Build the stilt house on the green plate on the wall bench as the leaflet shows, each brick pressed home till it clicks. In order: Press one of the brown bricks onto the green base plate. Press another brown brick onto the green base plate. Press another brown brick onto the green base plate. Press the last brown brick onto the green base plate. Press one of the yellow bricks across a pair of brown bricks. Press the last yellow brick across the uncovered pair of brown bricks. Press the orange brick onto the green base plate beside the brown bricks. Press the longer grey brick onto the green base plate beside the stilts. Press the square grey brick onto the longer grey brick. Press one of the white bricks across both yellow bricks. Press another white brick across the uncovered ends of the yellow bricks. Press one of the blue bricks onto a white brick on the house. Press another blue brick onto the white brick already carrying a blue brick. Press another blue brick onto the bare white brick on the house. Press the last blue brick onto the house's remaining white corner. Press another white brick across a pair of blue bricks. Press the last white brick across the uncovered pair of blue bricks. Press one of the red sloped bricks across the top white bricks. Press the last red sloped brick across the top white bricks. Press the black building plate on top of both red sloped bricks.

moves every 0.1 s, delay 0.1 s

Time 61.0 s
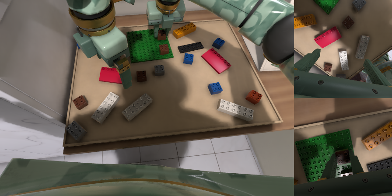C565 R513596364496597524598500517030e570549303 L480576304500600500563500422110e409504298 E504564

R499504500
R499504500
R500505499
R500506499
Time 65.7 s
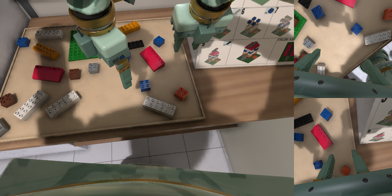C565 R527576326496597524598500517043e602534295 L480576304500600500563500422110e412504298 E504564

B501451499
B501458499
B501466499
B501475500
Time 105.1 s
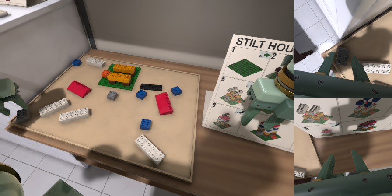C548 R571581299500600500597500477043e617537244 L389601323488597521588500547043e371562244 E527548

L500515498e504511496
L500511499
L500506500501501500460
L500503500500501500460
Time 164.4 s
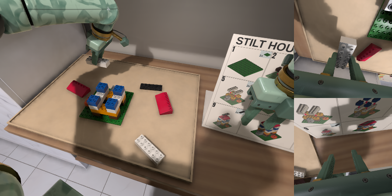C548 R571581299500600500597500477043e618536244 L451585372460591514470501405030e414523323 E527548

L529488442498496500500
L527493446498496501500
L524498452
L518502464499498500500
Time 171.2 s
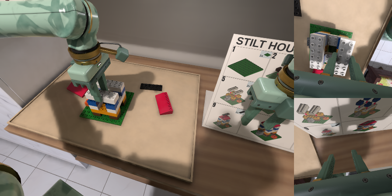C548 R571581299500600500597500477043e618536244 L465583324500600500476500403030e393528310 E527548

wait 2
L500500500
hold
L500502500
L501505499
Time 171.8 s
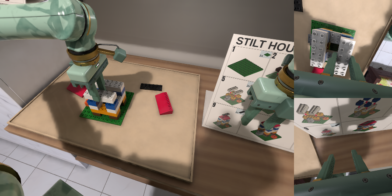C548 R571581299500600500597500477043e617536244 L464583325500600500477500403030e393529310 E527548

L501505499
L500504499
L499505500
L499506500
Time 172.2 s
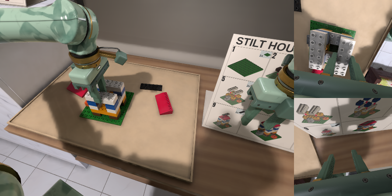C548 R571581299500600500597500477043e617536244 L464586325500600500477500403030e393530310 E527548

L499507499499500500500
L500510499
L499512499
L499511499
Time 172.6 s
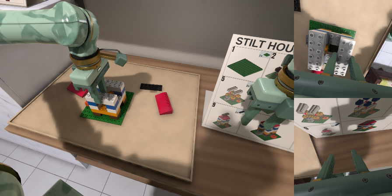C548 R571581299500600500597500477043e617537245 L464587325500600500477500403030e393530311 E527548

L499512499498500500500
hold
hold
L499506499499500501500
L499501499500500501513
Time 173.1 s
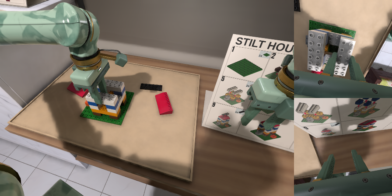C548 R571581300500600500597500477043e617537245 L464587325500600500477500403030e393530311 E527548

L499500499
hold
L500499499
L500497500
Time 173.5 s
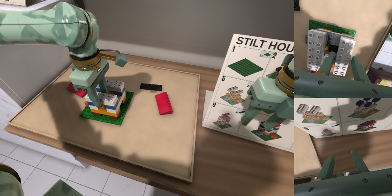C548 R571581299500600500597500477043e617536244 L464587325500600500477500403043e393530310 E527548

L499490501500501500500
L498483502500504500500
L493480505500510500500
L487480510500518500505
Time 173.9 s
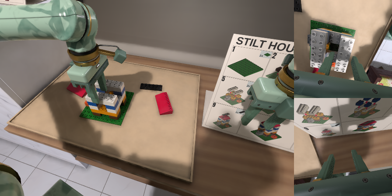C548 R571581299500600500597500477043e617536244 L463582325500600500472500404043e392529309 E527548

L482483516500527500500
L478487519500533500519
L475492521500535500500
L474495522501536500519
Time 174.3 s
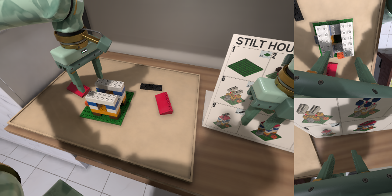C548 R571581299500600500597500477043e617536244 L455575333500600500435500424067e388531305 E527548

L475500522501537500500
L475505521501537500520
L475511522501537501500
L475516522501537501500
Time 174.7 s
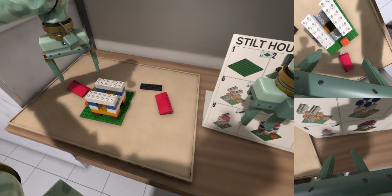C548 R571581299500600500597500477043e617536244 L445575341501600500407500463106e385534302 E527548

L475523521501537500500
L475530521501537500500
L477534520501534500500
L480535518501530500500
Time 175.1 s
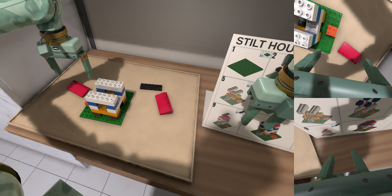C548 R571581299500600500597500477043e618536244 L434585351500600500402500518106e383537300 E527548

L485531513501522500500
L491525508501514500500
L496514503501507500500
L499505500
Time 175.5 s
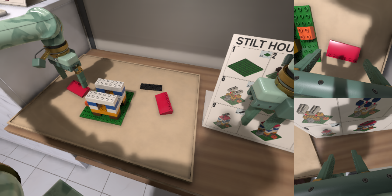C548 R571581299500600500597500477043e618536244 L427599357500600500414500551106e383540300 E527548

hold
hold
L501504500
L502510499
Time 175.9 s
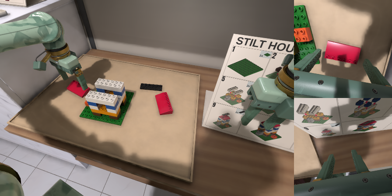C548 R571581299500600500597500477043e618536244 L427600357500600500415500552106e383540300 E527548

L501514499
L500515499
L500511500
L501506499500501500460
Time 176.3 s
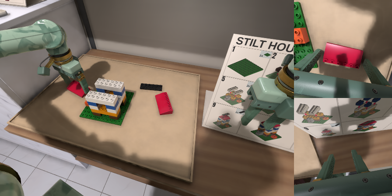C548 R571581299500600500597500477043e617536244 L428606357500600500414500552106e383540300 E527548

L500502499500501500460
L500500500500500500460
L500500500500499500490
L500498499500500500490
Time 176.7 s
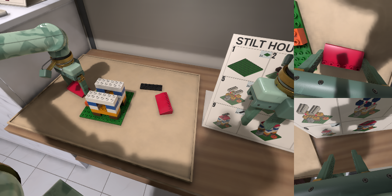C548 R571581299500600500597500477043e617536244 L428607357500600500415500552094e383541300 E527548

L501487499500499500490
L503473498500497500500
L508462494500490500500
L514456490500482500500
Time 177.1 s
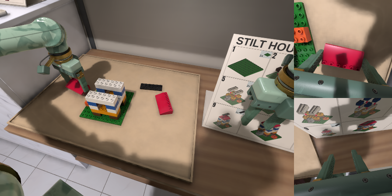C548 R571581299500600500597500477043e618536244 L429602356500600500414500550094e383540300 E527548

L522455487499473500500
L528456484499467500500
L530461482499464500500
L530468481499463500500
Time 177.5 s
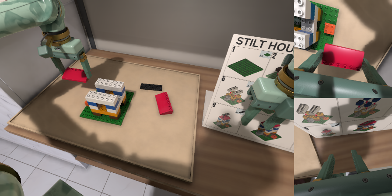C548 R571581299500600500597500477043e618536244 L437583351500600501401500515094e384537302 E527548

L531478481499463500500e511486513
L531487481499463500500
L531494482499463500500
L530500482499463499500
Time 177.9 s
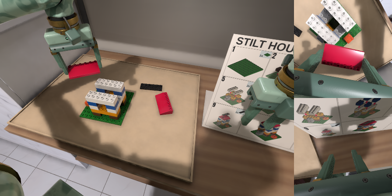C548 R571581299500600500597500477043e617536244 L452572343500600500411500454094e391531308 E527548

L530505482500463499500
L529507482500463500500
L528509483499465500500
L525509485499470499500
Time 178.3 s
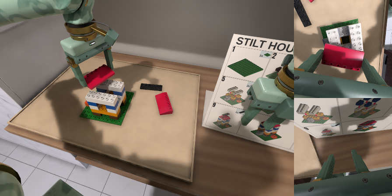C548 R571581299500600500597500477043e618536244 L464574336499600501444500417094e396528312 E527548

L518509489500478499500e510493507
L510507493500486500500
L504503496500494500500
hold
